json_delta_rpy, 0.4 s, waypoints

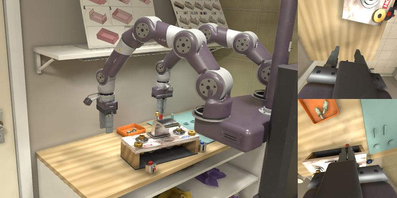R 526 -28 165, 0 0 -100, -16 -99 0, 8. L 485 330 170, -1 0 -100, -98 18 0, 50. Base. Camera -564 1046 686, 71 -64 -29, -66 -75 4

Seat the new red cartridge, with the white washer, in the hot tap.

{"right": {"position": {"x": -54.2, "y": 145.1, "z": 30.3}, "rotation": {"roll": 0.3, "pitch": 0.2, "yaw": 0.0}, "grip": 0.05}, "left": {"position": {"x": 0.2, "y": 0.0, "z": 0.7}, "rotation": {"roll": 0.1, "pitch": 0.1, "yaw": 0.0}}, "base": {"forward": 0.0, "left": -0.2, "turn_left": 0.0}}
